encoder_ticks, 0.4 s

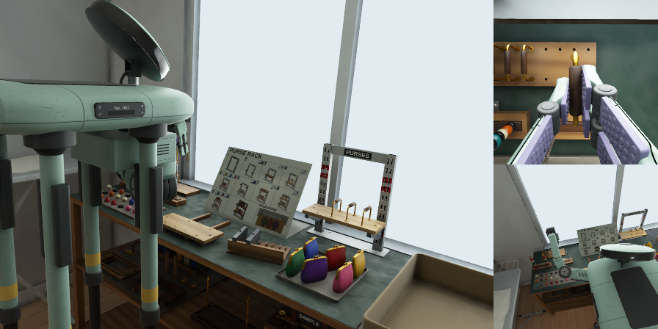R joints -80 97 65 75 89 96 4, 722 405 999, 35 0 -94, -1 -100 -1, 10. Torso joints 596. Base. Camera -483 -876 1354, 78 58 -23, 61 -79 6
1135,3147,2782,2897,3060,3141,2097,10,596,0,0,2048

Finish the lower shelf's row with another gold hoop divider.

1107,3171,2748,2973,3019,3177,2031,0,597,0,0,2048
